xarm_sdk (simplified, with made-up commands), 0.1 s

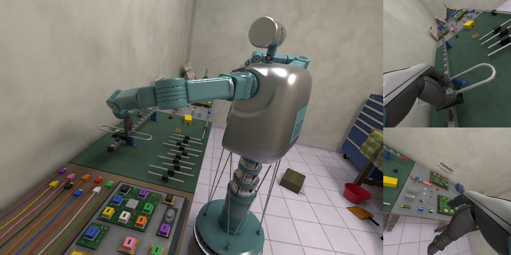R 414 -401 1085, 0 0 -100, 100 0 0, 96, tips 15 -12 123, 21 106 124, 4 106 125. L 458 481 901, 0 0 -100, -75 66 0, 11, tips 15 -35 124, 25 -60 125, 6 -62 125. Base. Camera -285 946 1376, 55 -71 -44, -74 -66 14
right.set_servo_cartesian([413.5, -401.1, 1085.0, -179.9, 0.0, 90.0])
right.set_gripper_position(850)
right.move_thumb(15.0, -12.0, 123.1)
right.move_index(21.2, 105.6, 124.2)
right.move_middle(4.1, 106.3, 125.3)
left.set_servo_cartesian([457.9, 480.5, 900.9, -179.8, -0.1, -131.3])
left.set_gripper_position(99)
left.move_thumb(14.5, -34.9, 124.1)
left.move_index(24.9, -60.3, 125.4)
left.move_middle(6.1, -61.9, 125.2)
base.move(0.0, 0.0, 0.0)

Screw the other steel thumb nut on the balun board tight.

right.set_servo_cartesian([413.6, -401.1, 1085.0, -180.0, 0.0, 90.0])
left.set_servo_cartesian([459.4, 481.7, 901.9, -179.8, -0.1, -140.7])
left.set_gripper_position(0)
left.move_thumb(18.1, -62.0, 112.4)
left.move_index(21.4, -45.3, 119.8)
left.move_middle(5.2, -47.2, 118.1)
